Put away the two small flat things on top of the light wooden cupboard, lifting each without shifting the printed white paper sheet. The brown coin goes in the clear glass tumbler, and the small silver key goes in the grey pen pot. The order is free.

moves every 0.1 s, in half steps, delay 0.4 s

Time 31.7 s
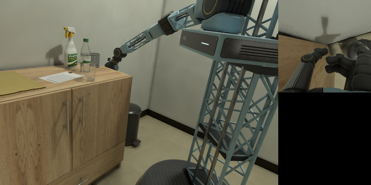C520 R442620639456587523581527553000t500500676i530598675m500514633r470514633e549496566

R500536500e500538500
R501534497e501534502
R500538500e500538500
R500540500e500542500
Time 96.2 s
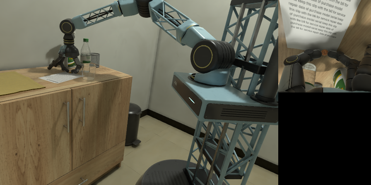C520 R402585540500600509403498523016t500479659i530624657m500519661r470624658e510473536

Ri500498501
hold
hold
R499486496t500503499i500498502m500497499
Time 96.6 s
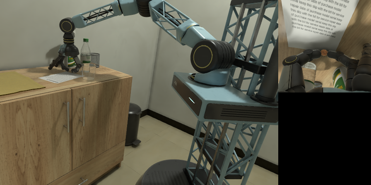C520 R402584539500600509403498523016t500478658i530618662m500517660r470618662e510472536

R500470493i500495504m500496499r500498502
R503460483i500494505r500496502
R508458476t500503498i500494504r500497502
R515452468r500496502e519466492
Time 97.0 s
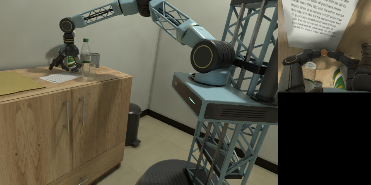C520 R402584540500600509403498523016t500478658i530616664m500518660r470617664e510472536

R524444467r500494504e527460494
R534438468i500497502r500494504e538450492
R543434467498500501500r500495503
R555430466499500506500
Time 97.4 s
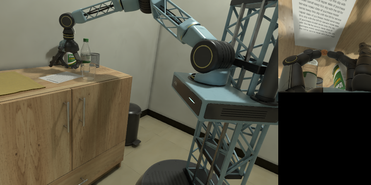C520 R403576537500600509403498523016t500478658i530611668m500518661r470613666e511466533

R565430467499500510500
R572440464499500510500e588426488
R572452464499500510500e585436487
R571470465e571448487
